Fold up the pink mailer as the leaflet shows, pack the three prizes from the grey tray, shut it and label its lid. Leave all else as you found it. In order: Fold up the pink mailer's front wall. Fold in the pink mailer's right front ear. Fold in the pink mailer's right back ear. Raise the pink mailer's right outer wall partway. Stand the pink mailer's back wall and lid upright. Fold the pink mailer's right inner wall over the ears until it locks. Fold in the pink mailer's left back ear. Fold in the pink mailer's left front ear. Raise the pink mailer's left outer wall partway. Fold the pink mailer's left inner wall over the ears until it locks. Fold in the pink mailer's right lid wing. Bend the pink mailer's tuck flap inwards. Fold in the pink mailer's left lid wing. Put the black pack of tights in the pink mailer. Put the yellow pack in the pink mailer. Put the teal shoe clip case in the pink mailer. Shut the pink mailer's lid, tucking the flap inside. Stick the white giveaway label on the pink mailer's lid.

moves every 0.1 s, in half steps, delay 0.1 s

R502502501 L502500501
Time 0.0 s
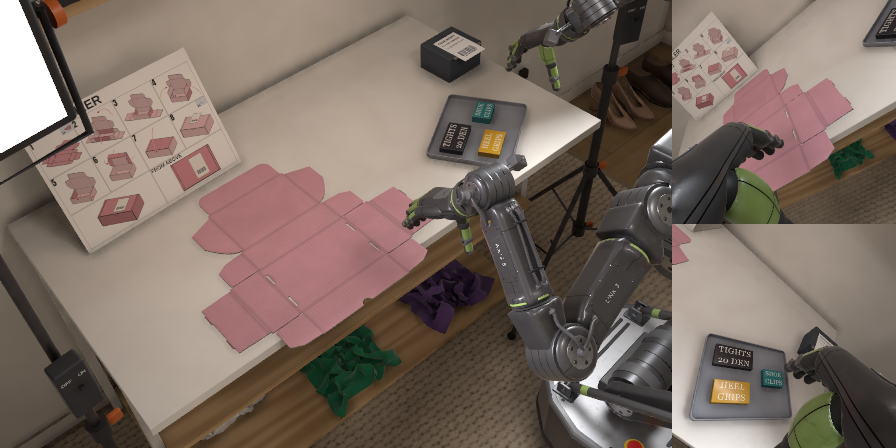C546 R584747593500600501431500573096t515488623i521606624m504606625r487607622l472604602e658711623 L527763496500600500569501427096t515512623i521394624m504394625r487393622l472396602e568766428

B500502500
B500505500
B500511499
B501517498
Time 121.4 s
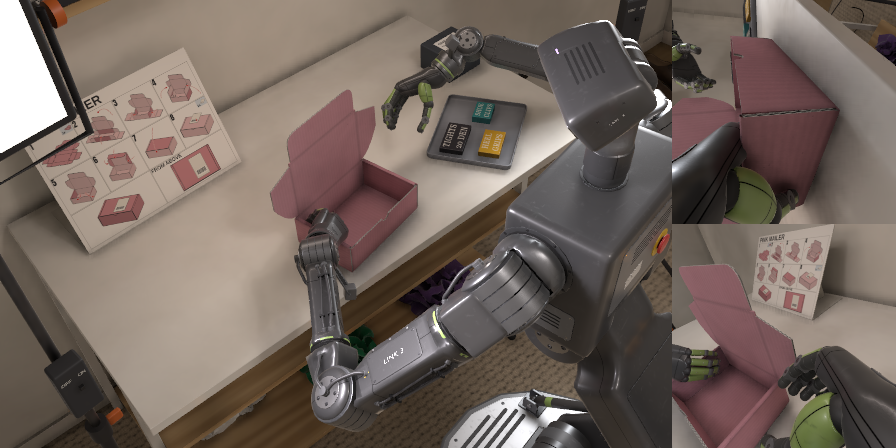C546 R515766581478567429405500530052t515513624i521580626m504580625r487581622l473583609e615743577 L462796525446569549433501426004t514464623i520446625m505445623r488444621l471445609e480767412

hold
R466504539486518509500
R433504580470536517500
R421508596464544518500
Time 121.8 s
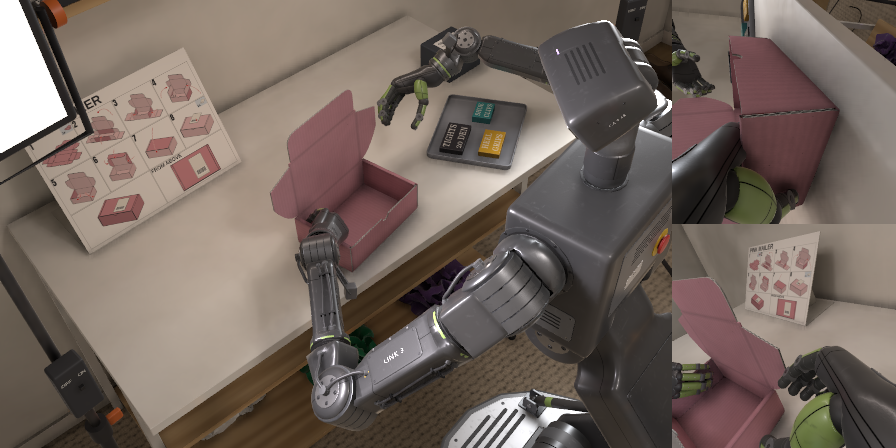C546 R509765587468560427408498539052t515513624i521580626m504580625r487581622l473583609e613744576 L462796525446569549433501426004t514464623i520446625m505445623r488444621l471445609e480767412

R420506585467542518500
R419504529475532514500
R426504472485520506500t500499500i500501500m500501500r500501500l500501500e474514488
R471504456493510502500e521514498
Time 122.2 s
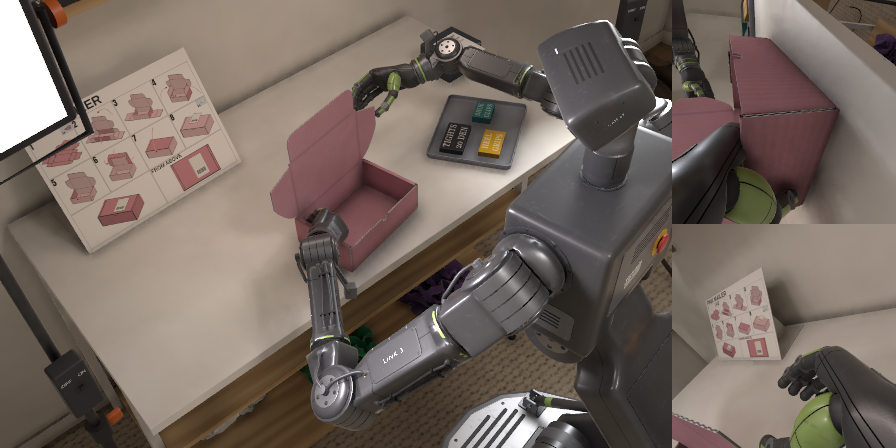C546 R491765598443539427421500561052t515513624i521580626m504580625r487581622l473583609e597749573 L462796525446569549433501426004t514464623i520446625m505445623r488444621l471445609e480767412

R520504460499504502500e559514504
R542506464
R538508459
R521510451
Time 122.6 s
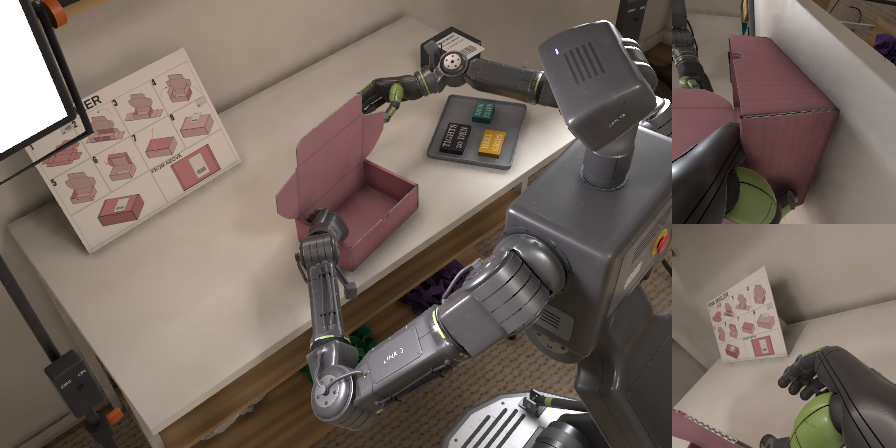C546 R495765589441538429423500564052t514514624i521581626m504581625r487582622l473584609e607751573 L462796526446569549433501426004t514464623i520446625m505445623r488444621l471445609e480767412

R505508446
R484502448t501498501
R467498453t501500501r500498500l500497500
R460494463t501505500i500497500m500499500
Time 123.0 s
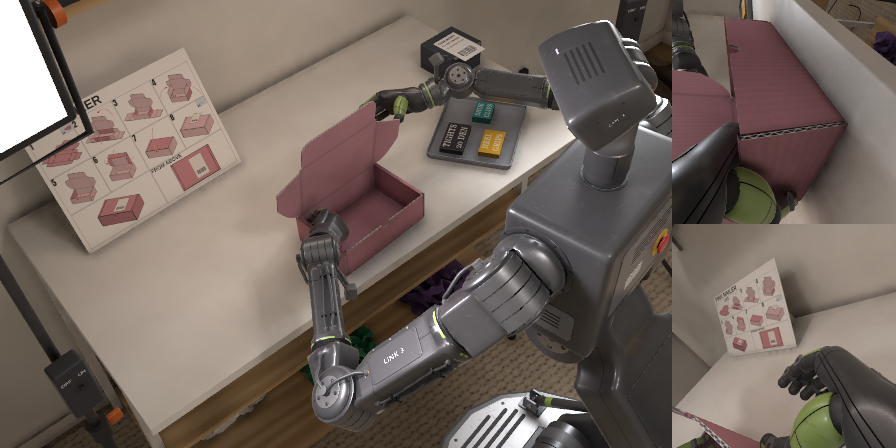C546 R494766578441538429423500564051t515515624i521581626m504581625r487582622l473584609e613753573 L462796526445568549433500426004t513465623i520447624m505445623r488444621l471445609e481768412

R463494473t501510499i500494500m500497500r500495500l500496500
R476498482t501517497i500490499m500494500
R487500490t501515497i500490498m500493499r500495500l500496500
R492502494i500492499m500493499
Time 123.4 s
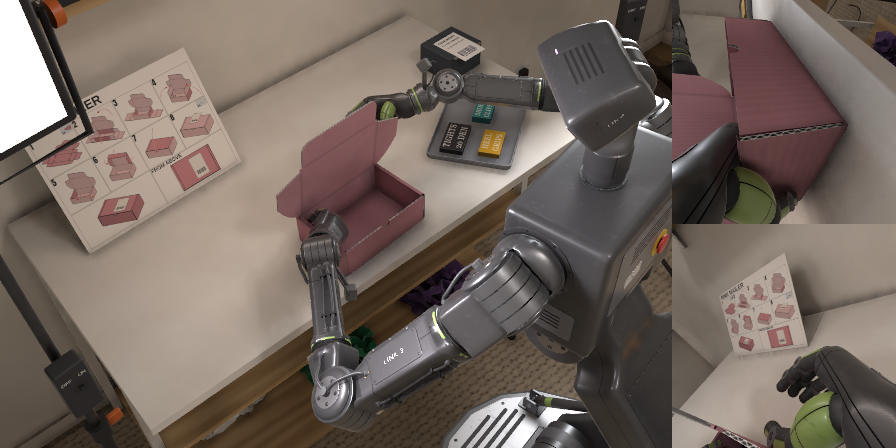C546 R488765573441537428423500564030t516529623i521573625m504577625r487577622l473580609e609752573 L462796526445567550433500426004t513465623i520447624m505445623r488444621l471445609e481768412

R493502492t499490502i500501500m500497500r500496499l500496500
R493502492t499485503i500503501m500499501l500497500
R492502494t499489503i500501501m500498501r500496500l500496500
R490504493t500501500m500501500l500497500
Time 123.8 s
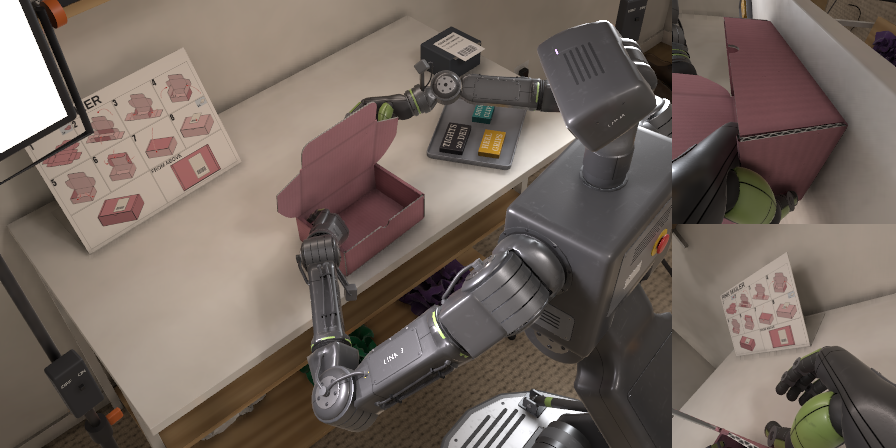C546 R487764572441537428423500564032t515525624i521571625m504572625r487573621l473575609e608752573 L462796526445567550433500426004t513465623i520447624m505445623r488444621l471445609e481768412

R492504494t501511498i500495499m500499499r500496500l500495500
R492502497t502519495i500491498m500496499e495492504
R492502497t502517495i500491498r500496500l500496500
R492502497t502517494i500490498m500494499l500497500
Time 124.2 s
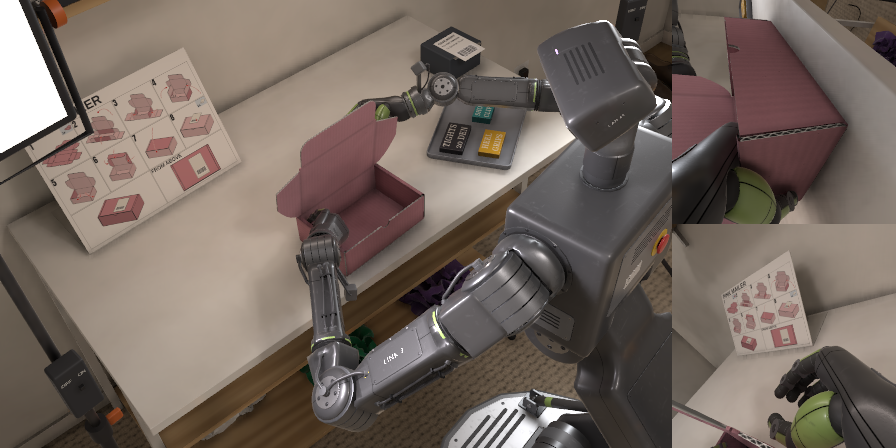C546 R485764570441537428423500563014t516538621i521564624m504569624r487569621l473570609e606751573 L462796526445567550433500426004t513465623i520447624m505445623r488444621l471445609e481768412

R492504497t501510497m500495499r500496500l500496500
R493502500t500507498i500494499m500495499r500496500
R494502498t500504499r500496500l500496500
R494504498t499497502i500499500m500499501r500496500l500497500
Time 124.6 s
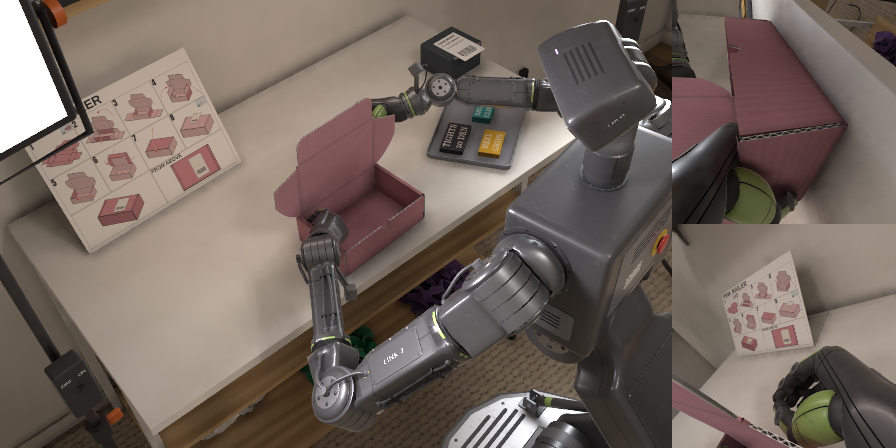C546 R484764570441537428423500564000t517548618i521558623m504563623r487564622l473566609e605751573 L462796526445567550433500426004t513465623i520447624m505445623r488444621l471445609e481768412

R494504498t499489504i500503501m500502501r500497500l500496500
R494502498t499489504m500502501r500497500
R492502497t499494503i500501501m500500501l500498500
Rt501507498i500495499m500497500
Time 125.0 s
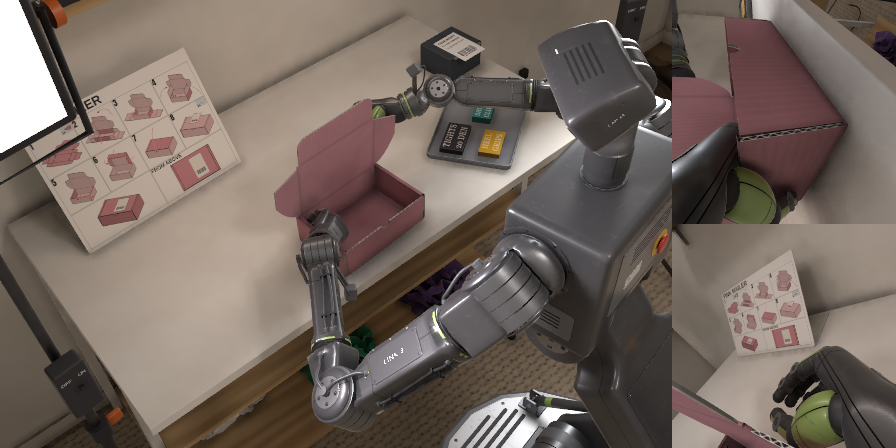C546 R483764569441537428423500564008t516539622i521561624m504564624r487560622l473561609e604751573 L462796526445567550433500426004t513465623i520447624m505445623r488444621l471445609e481768412

Rt502518493i499490497m500494499
Rt502521491i499489496m500493498r500499500l500499500
Rt502515493i499491497r500498500l500498500
Rt501506498i500493498m500499500r500498500l500498500
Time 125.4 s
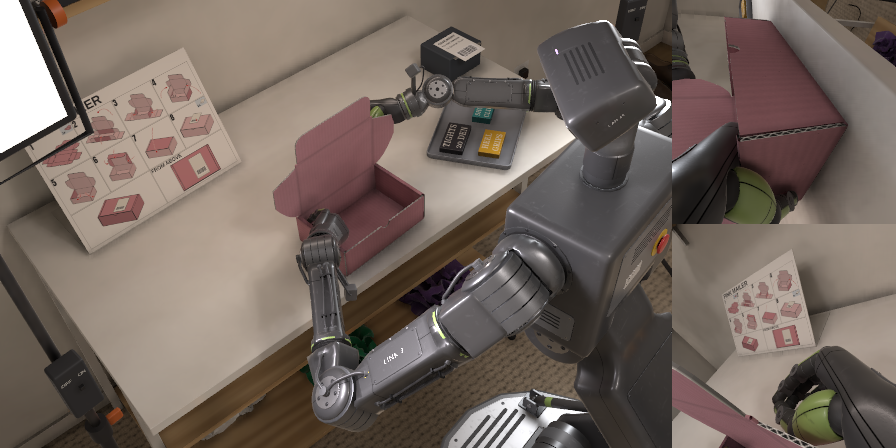C546 R483764569441537428423500564000t515549619i521557624m504558623r487558622l473560609e604751573 L462796526445567550433500426004t513465623i520447624m505445623r488444621l471445609e481768412

Rt501497501i500497500m500502501r500498500l500498500
Rt500491505i501500502m500499502r500495500l500494500
Ri500499501r500495500
Rt500496503i500496501m500497501r500495500
Rt500501501i500494500m500495500
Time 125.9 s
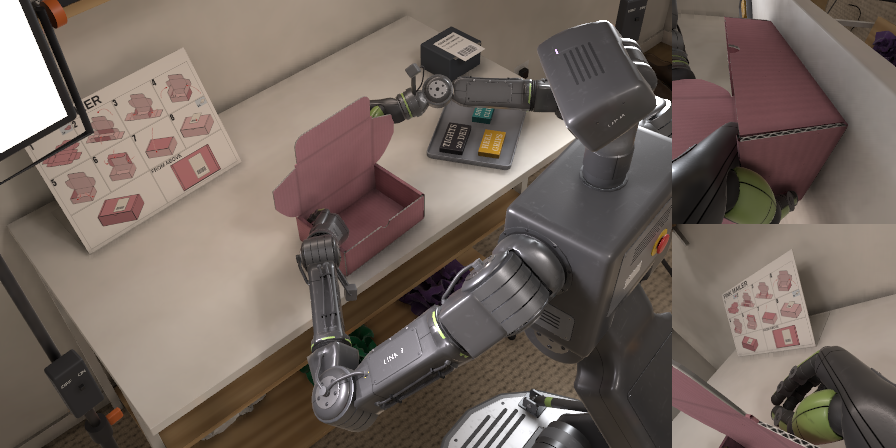C546 R483764569441537429423500564000t515541624i521557626m504557625r487553622l472554610e604751573 L462796526445567550433500426004t513465623i520447624m505445623r488444621l471445609e481768412

Ri500494499m500495500
Rt500505498i500495498m500499499
Rt502516494i499490496m500497498
Rt501509497i499494498m500499499
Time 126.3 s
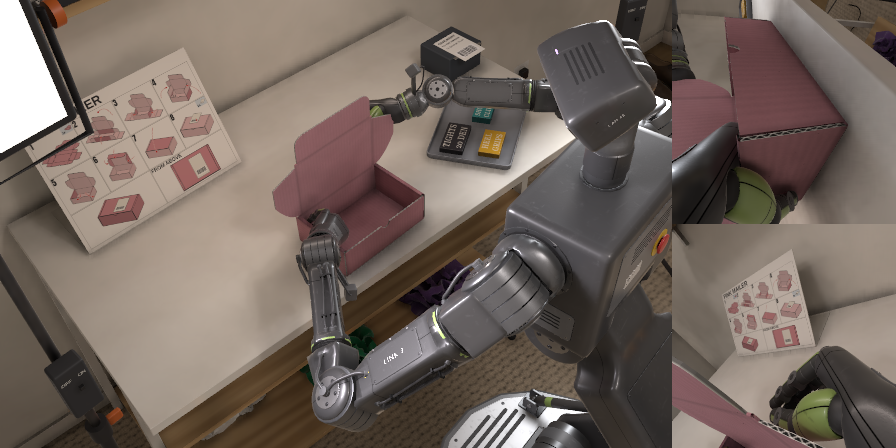C546 R483764569441537429423500564000t515542625i521552626m504552625r487551622l473553609e604751573 L462796526445567550433500426004t513465623i520447624m505445623r488444621l471445609e481768412

Rt501504499i499496499m500500501
Rt501502499i500496499
hold
hold
hold
Rm500500499
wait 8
R502504501t501501499i500499499m500501500r500502500l500501500
R503504502t500495500i500504500m500504501r500506500l500505500
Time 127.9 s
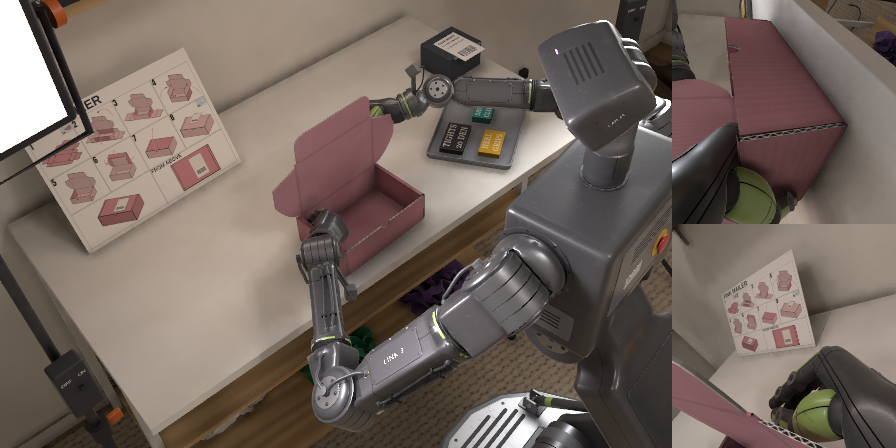C546 R483764569441537429423500564000t514543624i522552626m504553625r487551622l473553609e604751573 L462796526445567550433500426004t513465623i520447624m505445623r488444621l471445609e481768412

R503502502t500491500i500508500m500506501r500508500l499508500
R503502502m500506501r500507500l500506500
R503502502t501490501i500507500m500506500r500506500l500506500
R504504501t501491501i499505500m500505500r500506500l500506500
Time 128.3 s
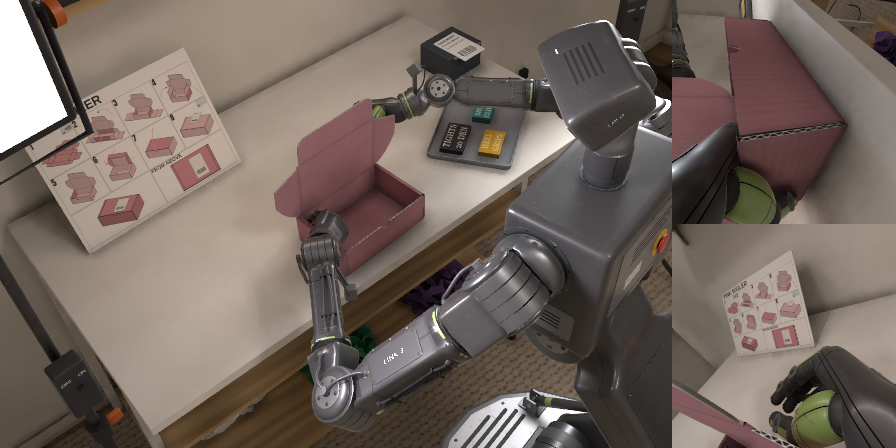C546 R483764569441537429423500564007t514536624i522558626m504558625r487558622l472560609e604751573 L462796526445567550433500426004t513465623i520447624m505445623r488444621l471445609e481768412

R504504501t501491501i499504500m500504500l500505500
R503504502t500491500i500505500m500505500r500505500l500505500
R505502504l500504500
R505504504t500493500i500505500m500505500r500505500l500505500
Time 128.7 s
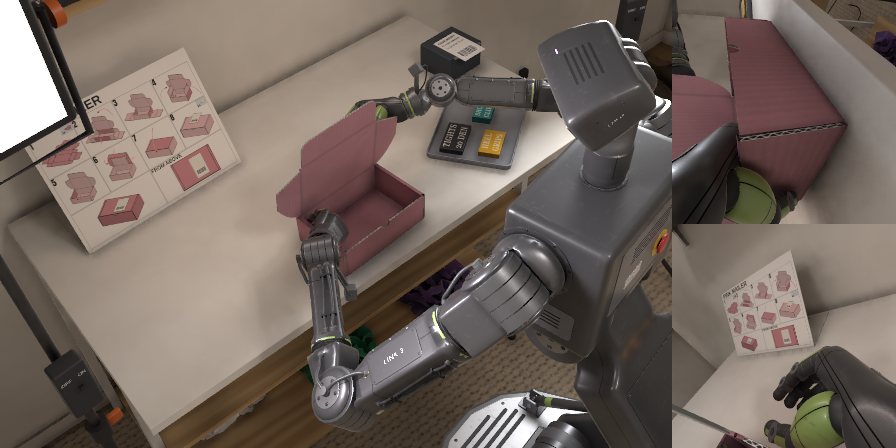C546 R484764570441537428423500564023t515526625i521564626m504564625r487565622l472567609e605751573 L462796526445567550433500426004t513465623i520447624m505445623r488444621l471445609e481768412

R508504503t500495500
R508504506t500494500i500504500m500505500r500505500l500505500
R508504506l500503500
R506504505t499493499i500504500m500504500r500505500l500504500
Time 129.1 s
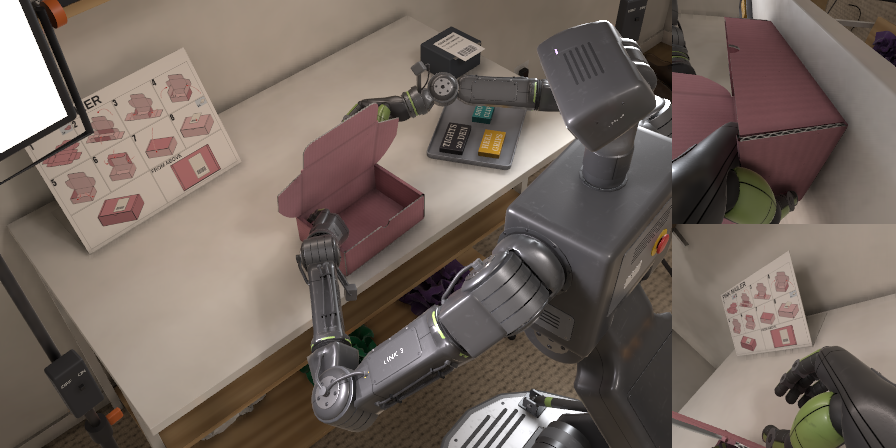C546 R486764571441537429423500564033t516522624i521569626m504570625r487570622l472572609e607751573 L462796526445567550433500426004t513465623i520447624m505445623r488444621l471445609e481768412

R508502506t499493499
R510502507t499491500i500505500m500504500r500504500l500505500
R510504510t499492500
R510504513t499491500i500505500m500505500r500504500l500505500
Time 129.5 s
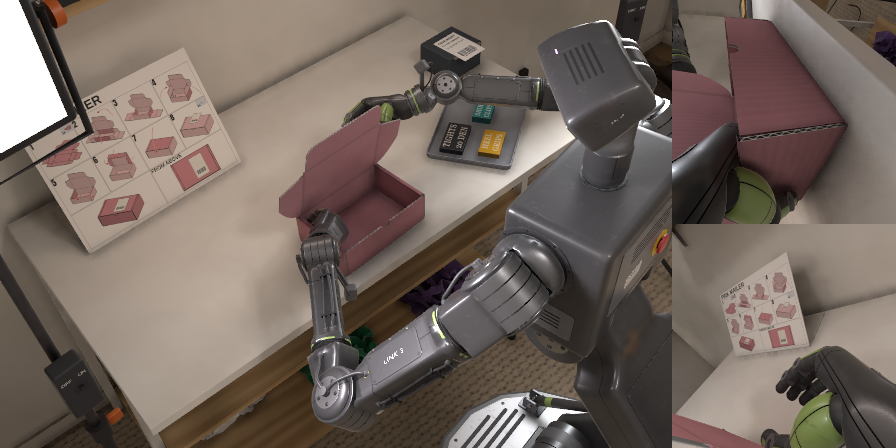C546 R488765572441538429423500564042t516517624i521574626m504574625r487575622l472577610e608751573 L462796526445567550433500426004t513465623i520447624m505445623r488444621l471445609e481768412

R511504516
R513504520t498491500i500504500m500504500r500505500l500504500
R516504532
R517504548i500502500m500502500
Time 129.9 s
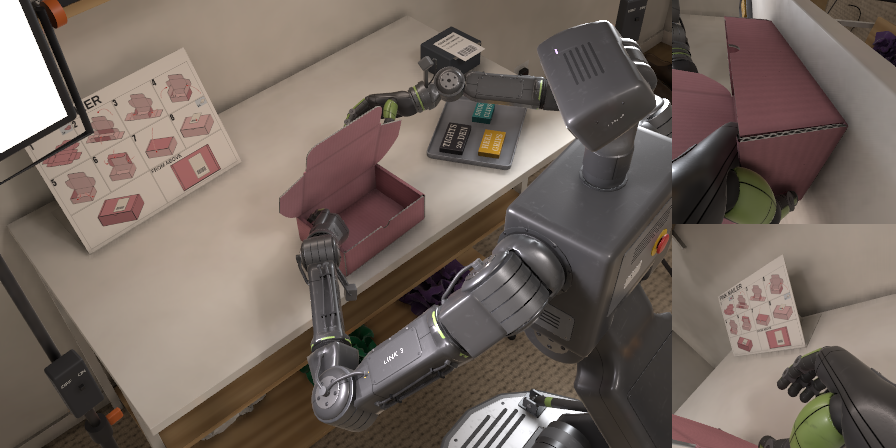C546 R490765575441537428423500564053t515511624i521579626m504579626r487579622l472582610e609752573 L462796526445567550433500426004t512465623i520447624m505445623r488444621l471445609e481768412

R510504567t499497500
R503504577t500499500
R497502550t501504501
R497502518t501506501
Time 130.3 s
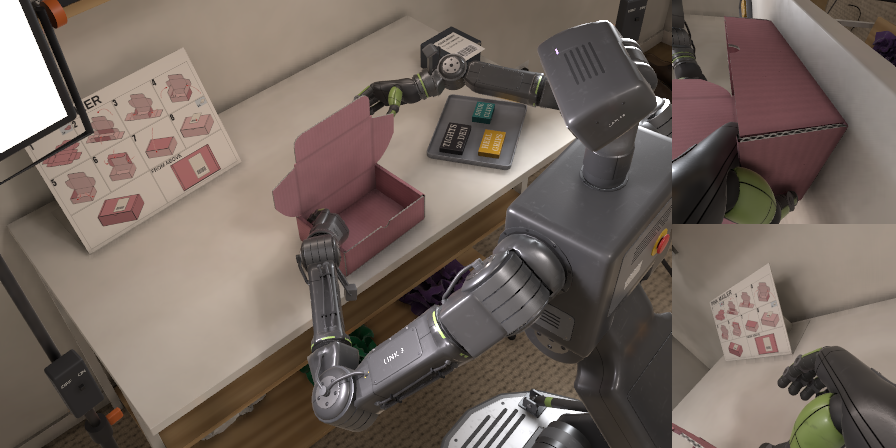C546 R493765589441537428423500564060t514506624i521581626m504581625r487582622l472584610e606752573 L462796526445567550433500426004t512465623i520447624m505445623r488444621l471445609e481768412

hold
Rt500503500
R506502502500502500500t500500499r501499500l500499500
R536504509500508500500t500504499i500497499m500498499e548494506
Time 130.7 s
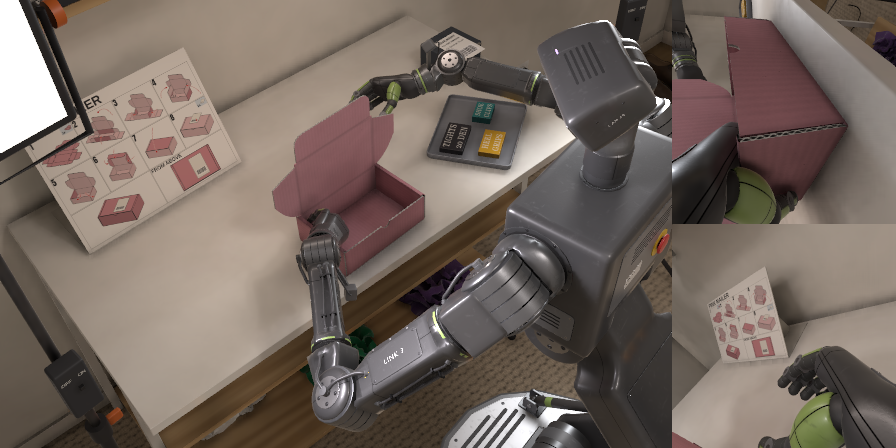C546 R492765591441537429423500564054t515512625i521581626m504581625r487582622l472584610e604752572 L462796526445567550433500426004t512465623i520447624m505445623r488444621l471444609e481768412

R568504513500516500500t500501500i500500499m500499500r500499500
R585504513500518500500
R575502513500516500500i500501500
R518500516500510500500
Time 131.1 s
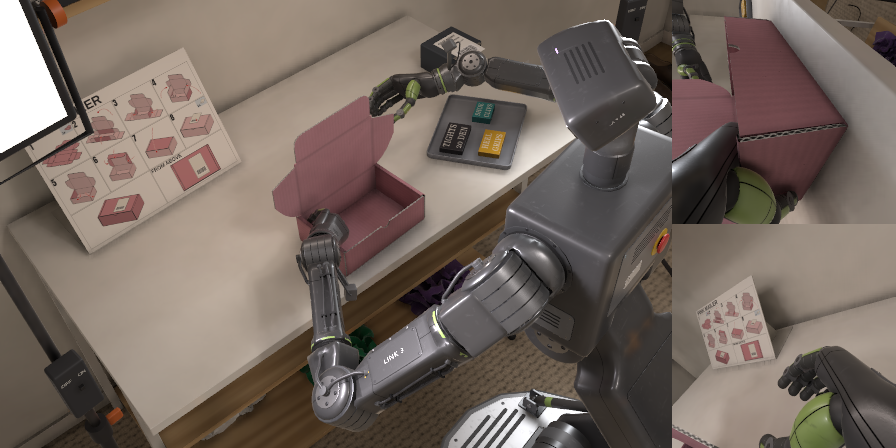C546 R505765594434537435430500571052t515513624i521580625m504580625r487581622l472583610e620750573 L462796526445567550433500426004t512465623i520447624m505445623r488444621l471444609e481768412

R460500510
R436502482
R447504458t500499500i500501501m500501500r500501500l500501500
R486504452
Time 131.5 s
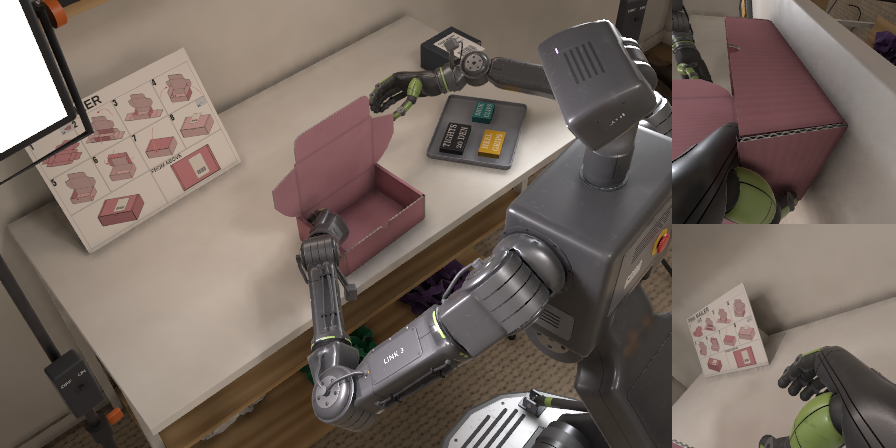C546 R501765594431537438433500574052t515513624i521580625m504580625r487581622l472583610e619750574 L462796526445567550433500426004t512465623i520447624m505445623r488444621l471444609e481768412

R522506457i500501500
R534510458e549484501
R527512453
R513512450
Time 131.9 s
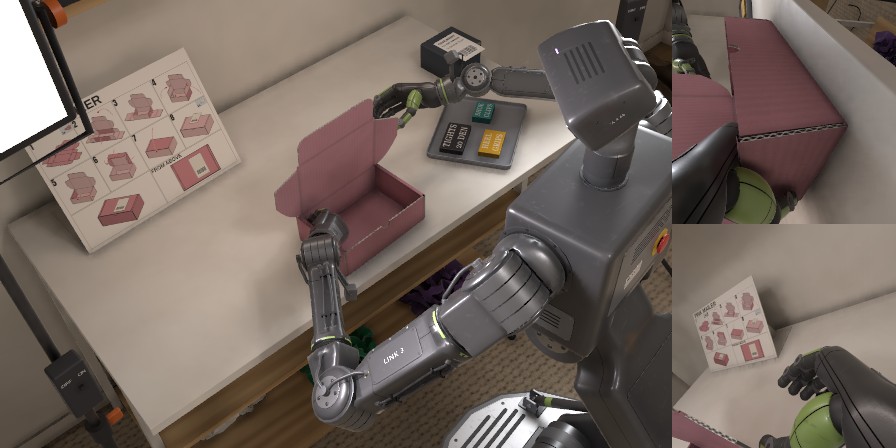C546 R503766584431537438433500574052t515513624i521581625m504581625r487582622l472584610e624748574 L462796526445567550433500426004t512465623i520447624m505445623r488444621l471444609e481768412

R495510446
R475502449t500497500
R459496457t500499500r500498500l500498500
R454494468t500505500i500497500m500498500
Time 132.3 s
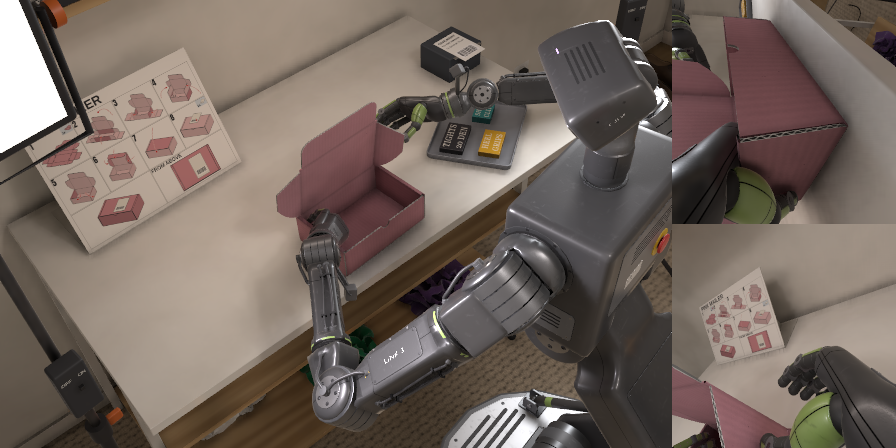C546 R503767573431537438433500574052t515514624i521581625m504581625r487582622l472584610e627745575 L462796526445567550433500426004t512465623i520447624m505445623r488444621l471445609e481768412

R457494481t501511499i500494500m500497499r500496500l500496500
R470498490t502520497i499490499m501495499
R481500496t502520496i499490499m501494499r500496500l500496500
R488500499t501519495i500490498m500492499r500497500
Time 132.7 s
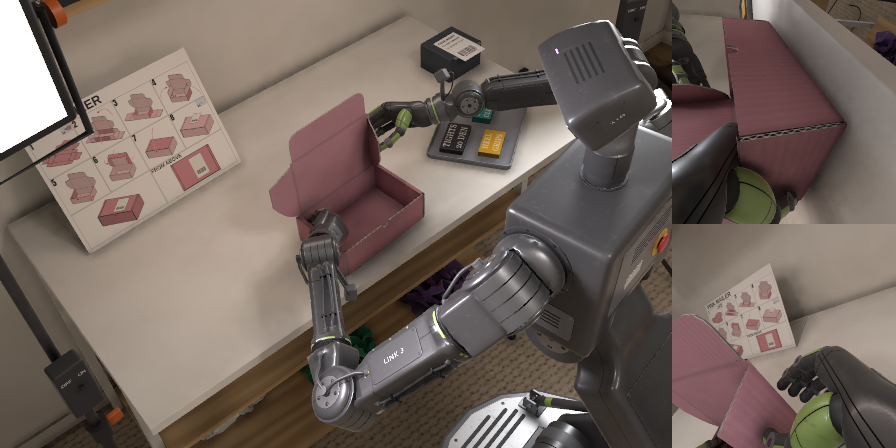C546 R495765568432537437433500574039t515523624i521575625m504578625r487578622l472580610e619744576 L462796526445567550433500426004t513465623i520447624m505445623r488444621l471445609e481768412

R490500497t501511497r500493500l500493500
R490502497t500506499i500494499m500495500r500492500l500492500
R490504497t500497502i500498501m500499501
R491504496t499494502i500500501r500495500l500496500
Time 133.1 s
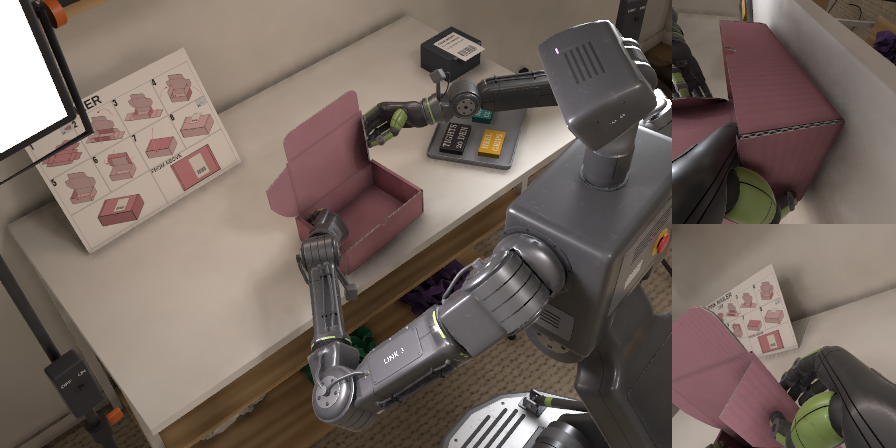C546 R493764568431537438433500574018t516536621i521568624m504570624r487571622l472573610e618745576 L462796526445567550433500426004t513465623i520446624m505445623r488444621l471445609e481768412

R489504494t500496502i500500501m500499501l500497500
R488504496i500498500m500498500r500497500l500497500
R488504496t500501501
R490504497m500498499r500497500l500498500
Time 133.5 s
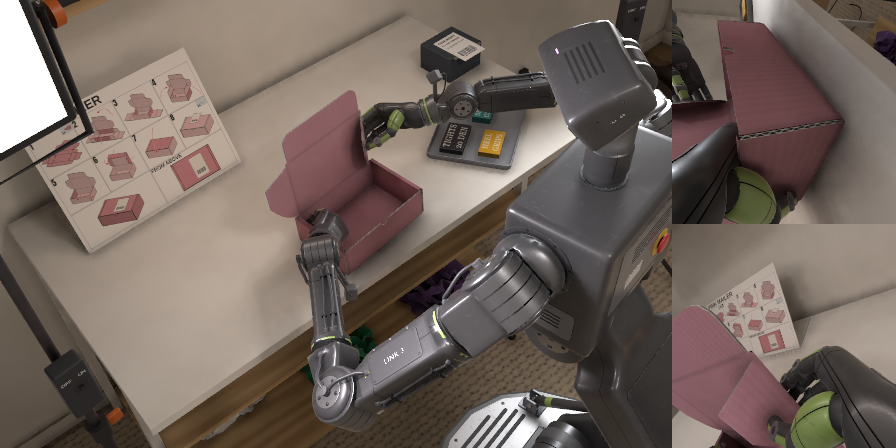C546 R492764567431537438433500574021t516532623i521568625m504569625r487566622l472568610e616745576 L462796526445567550433501426004t513465623i520446624m505445623r488444621l472446609e481768412

R491504496t500502500i500498500m500498500l500498500
R491504496m500498500r500498500l500498500
R491504496i500498500l500498500
R491504498t500502500m500498500r500498500
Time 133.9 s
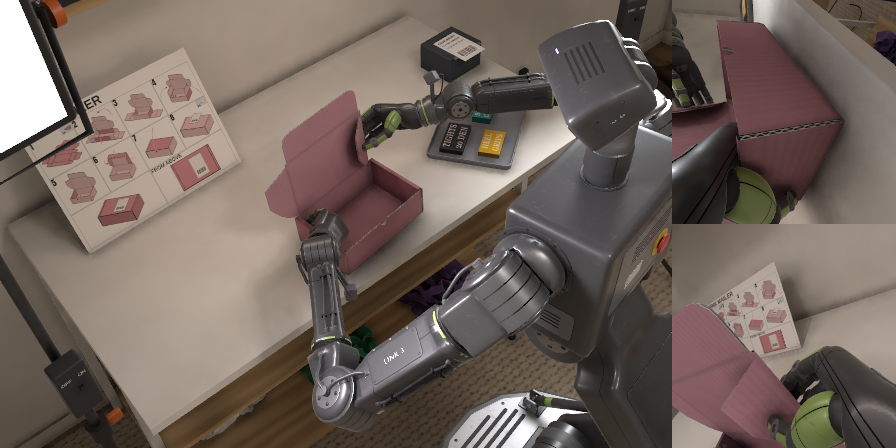C546 R490764566431537438433500574017t515534623i521565625m504566625r487563622l472565610e615746576 L462796526445567550433501426004t513465623i520446624m505445623r488444621l472446609e481768412

R491504498i500499500l500498500
R491504498t500502500i500499500r500498500
R491504498t500502500i500498500m500499500
Rm500499500r500498500l500499500
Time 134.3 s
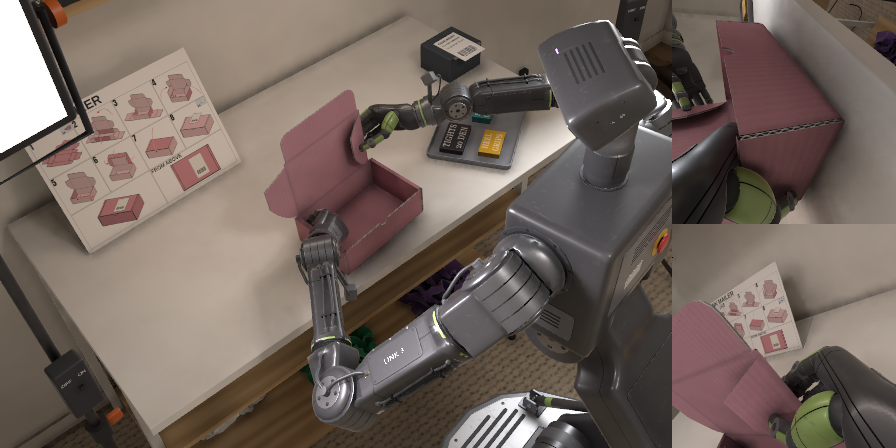C546 R489764566431537438433500574014t515535623i521564625m504564625r487562622l472563610e613747575 L462796526445567550433501426004t513465623i520446624m505445623r488444621l472446609e481768412

Rt501503499i500498499m500498500l500499500
Rt501505499i500497499m500498500r500498500l500498500
Rt501506498i500497499r500497499
Rt501506498i500497499m500498499
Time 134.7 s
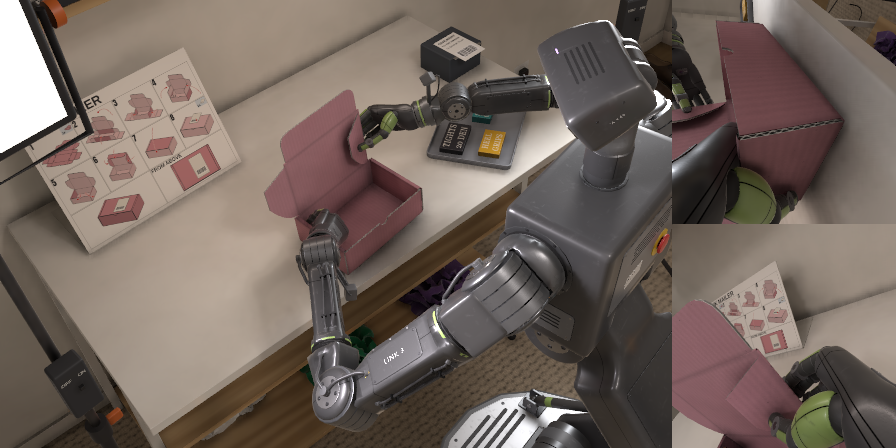C546 R488764566431537438433500574011t515536623i521562624m504563625r487561622l472562610e613747575 L462796526445567550433501426004t513465623i520446624m505445623r488444621l472446609e481768412

Rt501507498i500496499r501497499
Rt501507498i500495499m500498499
Rt501508498
Rt501509497i500495499m500498500r500497499
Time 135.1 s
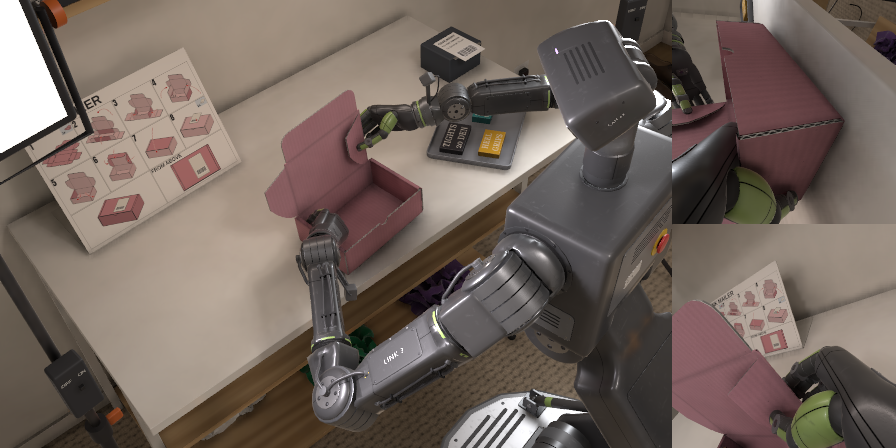C546 R488765566431537438433500574007t515538622i521560624m504561624r488559622l472561610e613747575 L462796526445567550433501426004t513465623i520446624m505445623r488444621l472446609e481768412

Rt501510497m500498500l500499500
Rt501510496i499494498m500497499r500497499
Rt501511496i499494498m500497499l500498500
Rt501511496i500493498m500497499
Rt501513495i500493498m500497499r500497499
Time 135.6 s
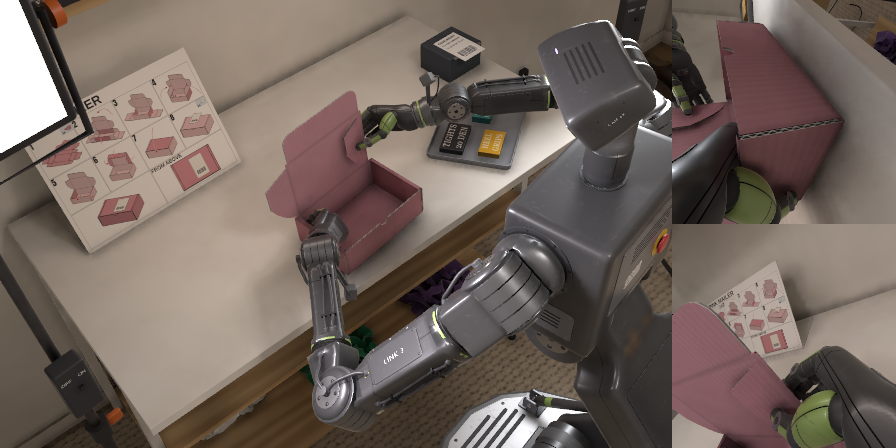C546 R488765566431537438433500574003t515541622i520558624m504559624r487558621l472559610e613747575 L462796526445567550433501426004t513465623i520446624m505445623r488444621l472446609e481768412

Rt502514494i500492497
Rt502516494i499491497m500496499r501496499l500499500
Rt502517493m500495499
Rt502518492i499490496
Rt502519492i500488496m501494498r500496498l501497499
Rt502520491
Rm500494497
Rt503521490m500493497
Rt502520492l500499500
R503504500t502517493i499490497m500495498r501497499
Rt501512496i499493498m500496499r500498499
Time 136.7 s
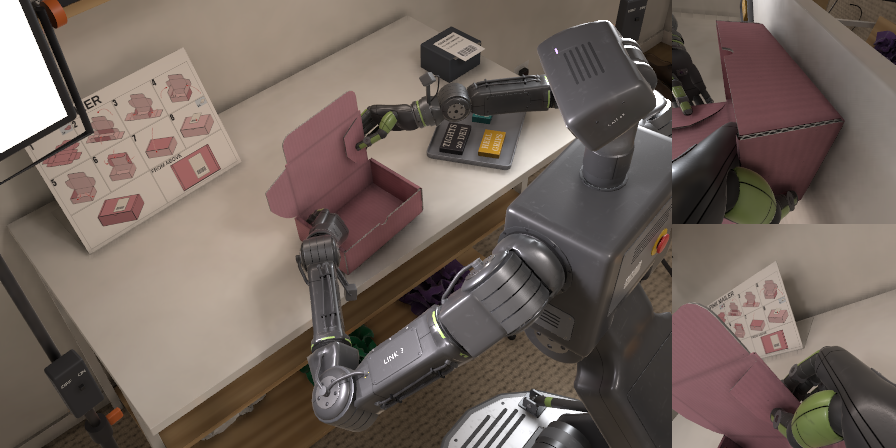C546 R488764566431537438433499574001t515541623i521557624m504558624r487558621l472558609e613747575 L462796526445567550433501426004t513465623i520446624m505445623r488444621l472446609e481768412

R504502501t500504498i500498499m500499499r500499500l500499500
Rt500500499i500500499m500500499r499500500l500500499
R503502502t500498500i500503500m500502500r500502500l500502500
R505502504t501501500i500501500m500501500r500500499l501500500
